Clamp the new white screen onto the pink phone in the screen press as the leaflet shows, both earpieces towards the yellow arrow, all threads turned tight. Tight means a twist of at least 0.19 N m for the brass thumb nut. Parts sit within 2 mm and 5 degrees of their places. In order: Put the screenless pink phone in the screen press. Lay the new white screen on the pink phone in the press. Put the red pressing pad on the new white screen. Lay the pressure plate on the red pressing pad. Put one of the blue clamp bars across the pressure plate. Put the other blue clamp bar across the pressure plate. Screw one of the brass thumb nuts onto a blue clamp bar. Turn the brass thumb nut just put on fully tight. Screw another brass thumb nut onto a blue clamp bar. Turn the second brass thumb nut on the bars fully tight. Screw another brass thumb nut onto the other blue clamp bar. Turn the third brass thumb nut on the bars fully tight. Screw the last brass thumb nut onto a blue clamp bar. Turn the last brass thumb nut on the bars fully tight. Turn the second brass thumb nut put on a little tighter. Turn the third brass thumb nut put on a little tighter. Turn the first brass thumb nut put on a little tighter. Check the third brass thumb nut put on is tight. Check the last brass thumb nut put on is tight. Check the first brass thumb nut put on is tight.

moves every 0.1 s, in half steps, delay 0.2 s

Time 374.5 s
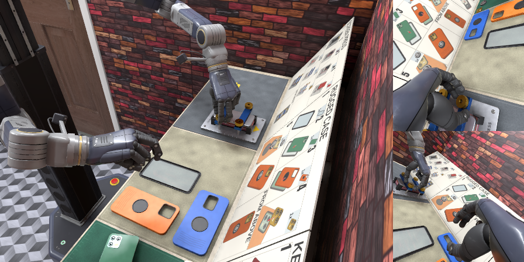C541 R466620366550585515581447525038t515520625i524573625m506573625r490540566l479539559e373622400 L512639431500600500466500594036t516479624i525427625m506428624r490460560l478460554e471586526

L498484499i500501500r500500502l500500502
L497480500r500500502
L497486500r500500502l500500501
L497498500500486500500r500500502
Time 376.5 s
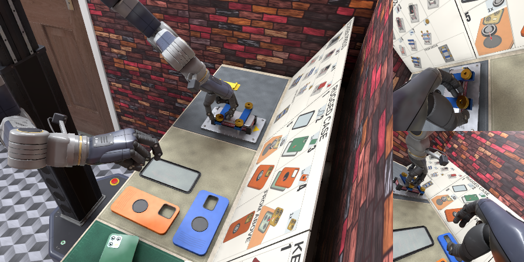C541 R466620366550585515581447525038t515520625i524573625m506573625r490540566l479539559e373622400 L512639431500600500401500488033t515477624i524429625m506429625r490460566l479461560e465607502

Lt500497500i500505500m500505500
Lt500497500i500505500m500505500
Lt500501500i500505500m500505500
Li499500500m500502500
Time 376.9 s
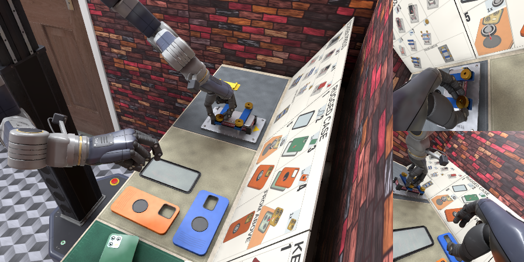C541 R466620366550585515581447525038t515520625i524573625m506573625r490540566l479539559e373623400 L512639431500600500401500488022t515473624i524436625m506436625r490460566l479461560e465607502

Lt501490498i499505498m500504498r500500499l500500499
Lt502476493i498511496m500509495r500500497l500500497
Lt504466486i497517493m499515492l501500497
Lt503467486i497517493m499515492r500500497
L500498500500512500500t503467486i497519493m499516492r500500497l501499498e505492513
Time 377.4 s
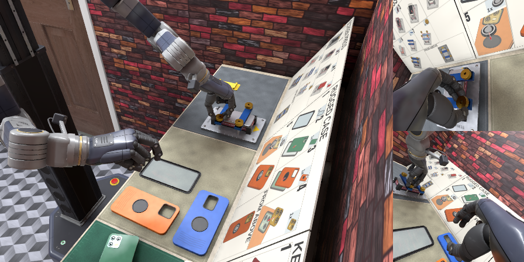C541 R466620366550585515581447525038t515520625i524573625m506573625r490540566l479539559e373623400 L512639431500600500401500488018t515471624i524438625m506439625r490460564l478461558e465607502

L500498500500554500500l501499498
L500498500500592500500r500500497l500500498e490470584
L498498499498606499500m500514493r500500497l500500498
L498498499498604499500t496468486m501513494l500500498e514436581
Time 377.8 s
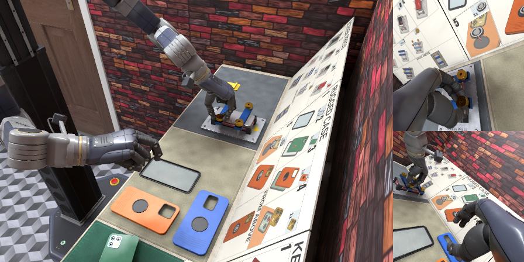C541 R466620366550585516581447525038t515520625i524573625m506573625r490540566l479539559e373623400 L512639431499600500401499515016t519471624i524438625m505441624r490460561l479460555e465606506

L495498497500598500500i496520492m501510495r500499497l500499498
L493498495500590500500
L491496491497562500500t498469487i495524490m500505497l500499498
L486496492498528503500t507476491i494526490m499506498r500499499
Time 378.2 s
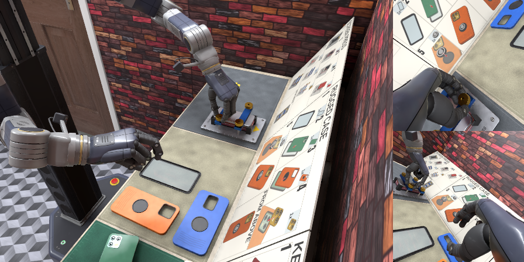C541 R466620367550585515581447525038t515520625i524573625m506573625r490540566l479539559e373623400 L514639432501600501444499583005t510463621i525436626m506451620r490459557l479459552e469589525

Lt510476489i496522492m499508497l500499499
L481498496
Lt510477489i502520493r499499499
Lt508483493i498517494m500506497r499499501l500500501
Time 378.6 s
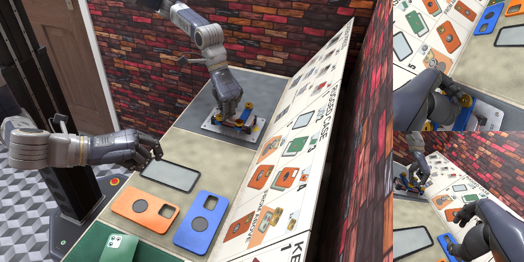C541 R466620366550585515581447525038t515520625i524573625m506573625r490540566l479539559e373622400 L515639431501600500454501589000t509457620i523439626m505449622r490458557l478458551e471586526

L478502497500502503500t506501500i498504498m501494501r500501502l501501504
Lt506517504i500492499m501483503r500500506l501502506
L479504495t505522504i500489499m501482503r500502508l501502507
Lt506525505i500490499m501486502
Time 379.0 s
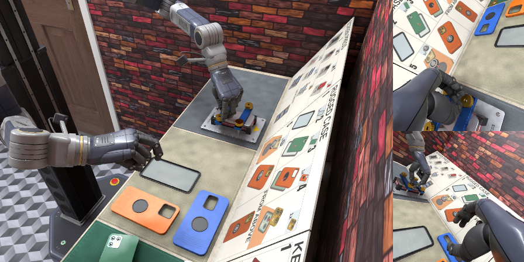C541 R466620367550585515581447525038t515520625i524573625m506573625r490540566l479539559e373622400 L514638431501600499454501589004t509458620i524436626m506442623r490459559l479459554e470586526

Lt508525504i500494500l500501503
Lt504511501i500499500r500500502
Lt501500500m500499500
Lt499494500
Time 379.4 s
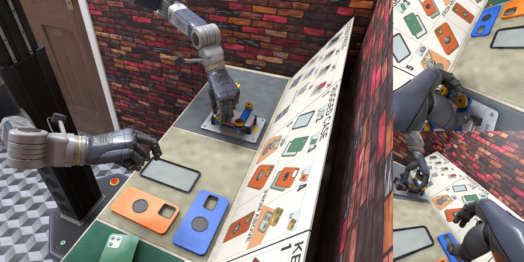C541 R466620366550585515581447525038t515520625i524573625m506573625r490540566l479539559e373623400 L512639431500600500455500589042t517484625i524427625m507429625r490460565l479461560e470587526

L497498500t498494500
hold
hold
L497500500500464500500i500501500
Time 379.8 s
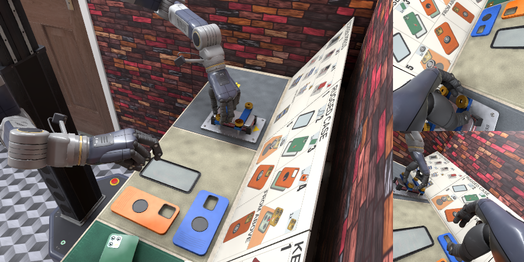C541 R466620367550585515581447525038t515520625i524573625m506573625r490540566l479539559e373623400 L512639431500600500455500589036t515479625i524428625m507428625r490460566l479461560e470587526

L497500500502428501500
L498498499501414498500
L498496499501410498500
L498498499501410498500
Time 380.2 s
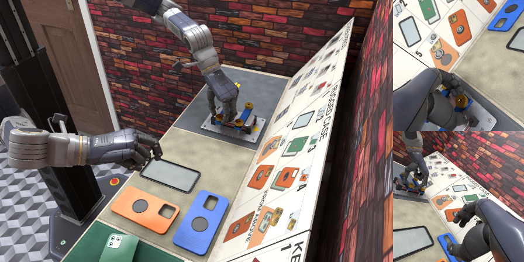C541 R466620367550585515581447525038t515520625i524573625m506573625r490540566l479539559e373623400 L512639431499600500422499563035t515478625i524429625m507428625r490460566l479461560e466595521

L500498500501414498500e502538428
L499500502501442498500
hold
hold
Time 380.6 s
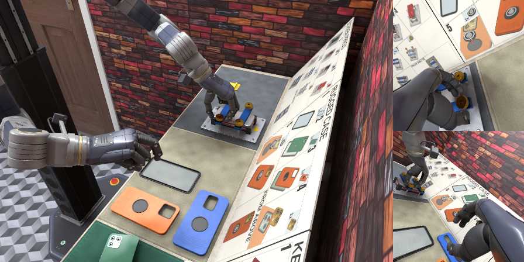C541 R466620366550585515581447525038t515520625i524573625m506573625r490540566l479539559e373622400 L512639431500600500401500511035t515478625i524429625m507428625r490460566l479461560e465604508

hold
Lt500496500i500503500m500504500
L498498499t500494500i500504500m500505500
Li500504500m500505500
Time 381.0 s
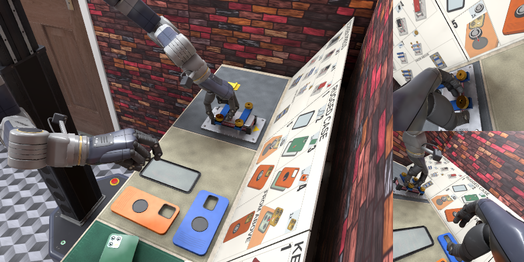C541 R466620367550585515581447525038t515520625i524573625m506573625r490540566l479539559e373622400 L512639431500600500400500509034t515478625i524429625m507429625r490460566l479461560e465604508

Lt500495500i500504500m500505500
Lt500499500i500504500m500505500
Li500504500m500505500
Li500505500m500505500
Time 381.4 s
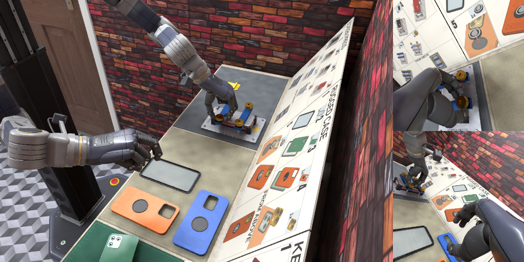C541 R466620366550585515581447525038t515520625i524573625m506573625r490540566l479539559e373622400 L512639431500600500400500509023t515473625i524435625m507435625r490460566l479461560e465604508

Li500505500m500501500
Lt500494499i499502500m500503499
Lt502480494i498507497m499508496r500500498l500499498
Lt503472490i498511495m499512494r500500497l501500497
Lt503474491
L500498500500504500500t503474491i498513496m499512495r500500497l501499497
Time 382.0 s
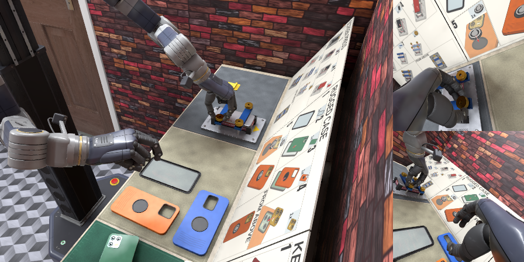C541 R466620366550585515581447525038t515520625i524573625m506573625r490540566l479539559e373622400 L512639431500600500400500509018t514471624i524437625m506439625r490460564l479461558e465604508

L500498500500538500500t503473490i497514496m499513495r500500497l501500497
L498498499500574500500t504470489i497515495e500468566
L497498500498560499500t504467486i497516494m500513494r500500497l500500498
L497498500498524499500t501466485i498518493l500500498
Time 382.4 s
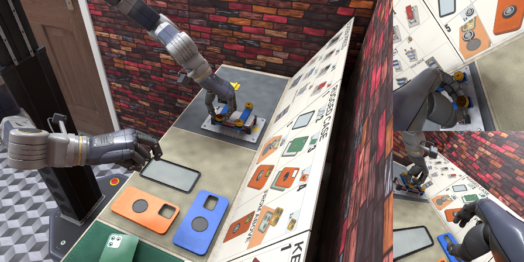C541 R466620366550585516581447525038t515520625i524573625m506573625r490540566l479539559e373622400 L512639431500600501404499528017t516471624i523438625m505441624r490460561l479460555e464603511

Lr500499497l500500498
Lt497467485l500499498
L500498497500506500500m501513494r500499498
L500498497500540500500
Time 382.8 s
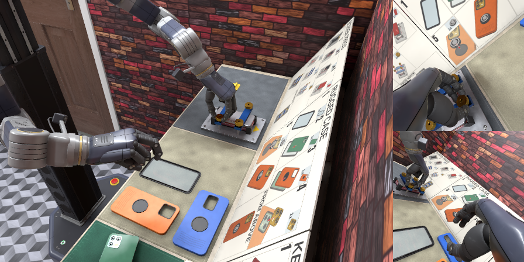C541 R466620367550585515581447525038t515520625i524573625m506573625r490540566l479539559e373623400 L512639431500600500411500546015t519470624i525437625m505441624r490459558l479460553e465600518

L497498498500576500500
L497498498499560502500t495467486r500499499l500499499e522448535
L497498498499524502500t491468486m500512494
hold
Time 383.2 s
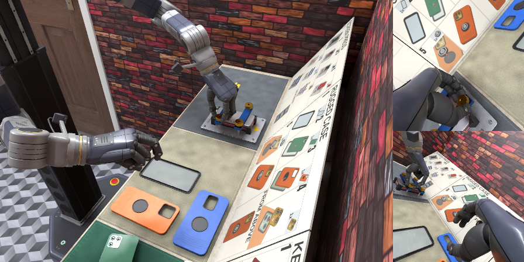C541 R466620367550585515581447525038t515520625i524573625m506573625r490540566l479539559e373622400 L513639431500600500434500575014t524469624i525437625m506443624r490459557l478459552e468591524

Lt488468485i496519492r499499499
Lt492474490i496515495m500509496
Lt495490497i498506498m500503498r500499500
Lt500501500i500499500m500499500r501501500
Lt500502500i501498500m500498500
Lt500503500i501497500m500497500
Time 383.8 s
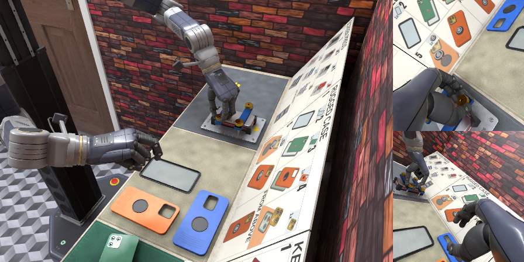C541 R466620367550585515581447525038t515520625i524573625m506573625r490540566l479539559e373622400 L513639431500600500435500576015t525469624i525437626m505442624r490457556l478458551e468591524

Lt499504500i500496500m500496500
Lt495508500i499493500m501488500r500501504l500501501
Lt493506500i499495500m501487500l501502506
Lt492504501i499497500m502490501r499501507l500501504
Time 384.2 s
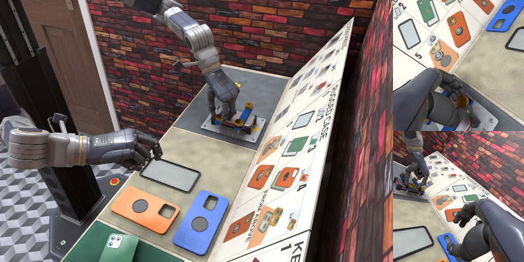C541 R466620366550585515581447525038t515520625i524573625m506573625r490540566l479539559e373622400 L512639431499600500436500577023t525473624i526433626m505438625r491459556l478458551e468591524

Lm501498501l500501503
Lt497500500i499500500r500501503l501501503
Lt498499500m500502500r500500502
Lr500500502l501501503
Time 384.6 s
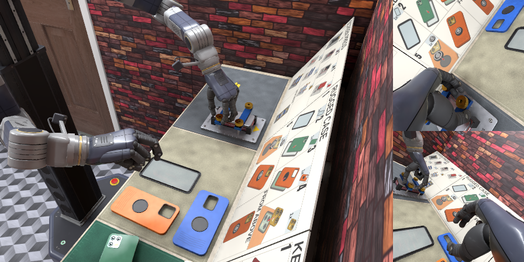C541 R466620366550585515581447525038t515520625i524573625m506573625r490540566l479539559e373622400 L512639431499600500436500577036t517479625i524429626m506427625r490460563l478460555e468591524

hold
Lr500500502
L497496500t500501500i500499500m500499500l500500501
L500474500498496499500
L505452496498490499500
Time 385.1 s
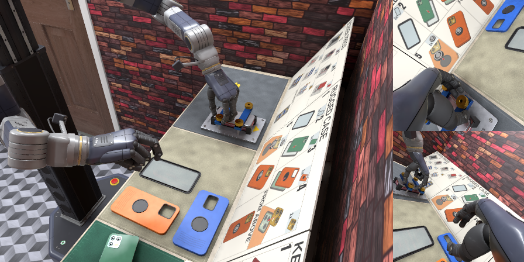C541 R466620366550585515581447525038t515520625i524573625m506573625r490540566l479539559e373622400 L512639431499600500436499577034t515478625i524429626m506428625r490460566l479462559e468591524

L520458489500470500500
L534478482502448501500e530508453
L538492480502436501500e530514440
L535498481501434498500e526516435
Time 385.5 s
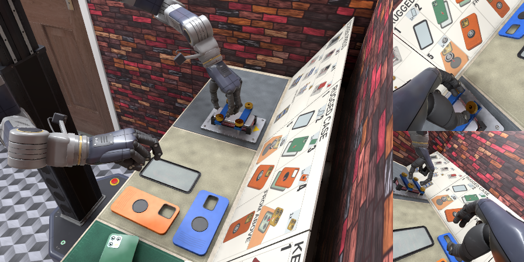C541 R466620367550585515581447525038t515520625i524573625m506573625r490540566l479539559e373622400 L517631429499600500420500560036t515479625i524428626m506427625r490460566l479461559e472591519

L535506481501434498500e525514430
L538516480501438498500e526510425
L526532487501460498500e511512449
L508542496501484498500e497514481
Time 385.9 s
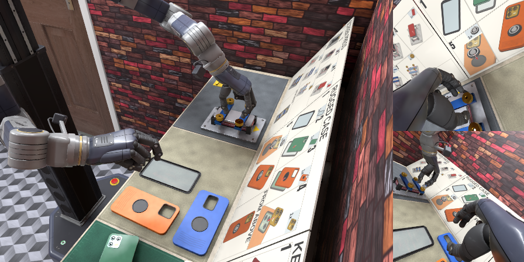C541 R466620366550585515581447525038t515520625i524573625m506573625r490540566l479539559e373622400 L525633425499600500401499516036t515479625i524428626m506427625r490460566l479461559e478594504

L499530502
hold
L497500500
L498500499
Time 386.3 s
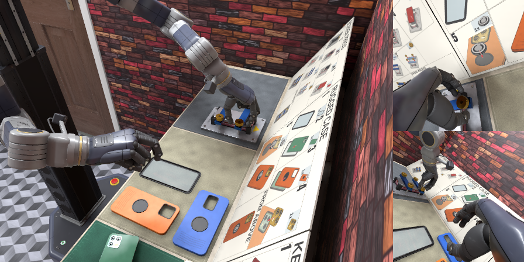C541 R466620366550585515581447525038t515520625i524573625m506573625r490540566l479539559e373623400 L527639424500600500400500508036t515479625i524428626m506427625r490460566l479461559e477596502

Lt500496500i500504500m500504500
Lt500494500i500506500m500505500
Lm500505500
Lt500495500i500506500m500506500
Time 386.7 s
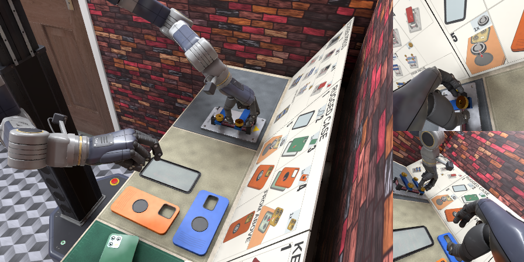C541 R466620366550585515581447525038t515520625i524573625m506573625r490540566l479539559e373623400 L527639424500600500400500509030t515476625i524431626m506430626r490460566l479461559e477596502

Lt500495500i500506500m500505500
Lt500500499i500506500m500506500
Li500506500m500506500
Li500501500m500506500
